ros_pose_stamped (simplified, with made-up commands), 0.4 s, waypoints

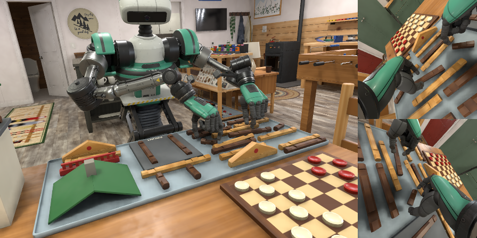R 599 29 40, 0 2 -100, 76 65 1, 41, tips 15 8 124, 15 85 125, 6 43 74, -10 41 66, -21 39 60. L 602 198 50, 1 0 -100, -98 19 0, 13, tips 15 -27 125, 15 -66 125, 6 -44 74, -10 -40 66, -21 -39 60. Base. Camera 1216 -326 340, -88 36 -32, 40 91 -6
right_pose: {position: {x: 0.5988, y: 0.0291, z: 0.0399}, orientation: {x: -0.418, y: -0.908, z: -0.008, w: 0.004}}
right_gripper: {position: 0.0408}
right_thumb: {thumb_x: 0.0152, thumb_y: 0.0085, thumb_z: 0.1243}
right_index: {index_x: 0.0147, index_y: 0.0852, index_z: 0.1255}
right_middle: {middle_x: 0.0061, middle_y: 0.0434, middle_z: 0.0742}
right_ring: {ring_x: -0.0097, ring_y: 0.0405, ring_z: 0.0660}
right_little: {little_x: -0.0211, little_y: 0.0394, little_z: 0.0596}
left_pose: {position: {x: 0.6016, y: 0.1982, z: 0.0504}, orientation: {x: -0.635, y: 0.773, z: 0.000, w: 0.003}}
left_gripper: {position: 0.0127}
left_thumb: {thumb_x: 0.0151, thumb_y: -0.0271, thumb_z: 0.1245}
left_index: {index_x: 0.0154, index_y: -0.0659, index_z: 0.1255}
left_middle: {middle_x: 0.0064, middle_y: -0.0436, middle_z: 0.0742}
left_ring: {ring_x: -0.0099, ring_y: -0.0401, ring_z: 0.0661}
left_little: {little_x: -0.0214, little_y: -0.0391, little_z: 0.0597}
base: {forward: 0.0000, left: 0.0000, turn_left: 0.000}

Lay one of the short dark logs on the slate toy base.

right_pose: {position: {x: 0.6035, y: 0.0320, z: 0.0373}, orientation: {x: -0.418, y: -0.908, z: -0.009, w: 0.000}}
right_gripper: {position: 0.0412}
right_thumb: {thumb_x: 0.0156, thumb_y: 0.0081, thumb_z: 0.1243}
right_index: {index_x: 0.0145, index_y: 0.0859, index_z: 0.1260}
right_middle: {middle_x: 0.0061, middle_y: 0.0433, middle_z: 0.0742}
right_ring: {ring_x: -0.0097, ring_y: 0.0406, ring_z: 0.0661}
right_little: {little_x: -0.0209, little_y: 0.0394, little_z: 0.0597}
left_pose: {position: {x: 0.6015, y: 0.1982, z: 0.0505}, orientation: {x: -0.635, y: 0.773, z: 0.000, w: 0.003}}
left_gripper: {position: 0.0126}
left_thumb: {thumb_x: 0.0148, thumb_y: -0.0274, thumb_z: 0.1240}
left_index: {index_x: 0.0145, index_y: -0.0667, index_z: 0.1251}
left_middle: {middle_x: 0.0063, middle_y: -0.0435, middle_z: 0.0743}
left_little: {little_x: -0.0211, little_y: -0.0391, little_z: 0.0598}
base: {forward: 0.0001, left: -0.0001, turn_left: 0.000}
